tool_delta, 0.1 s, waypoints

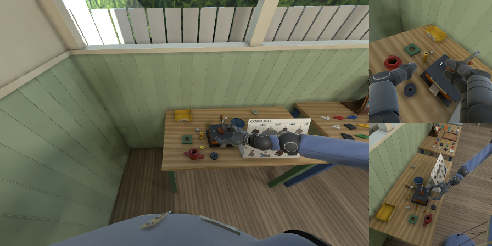R 238 644 489, -47 60 64, 70 -18 69, 65, tips 0 -44 177, 15 45 178, -15 43 178. Base. Camera 1614, 0 74 68, 100 1 0

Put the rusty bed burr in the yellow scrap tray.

R523523493499497500498t500500500i500497500m500499500 B500500500
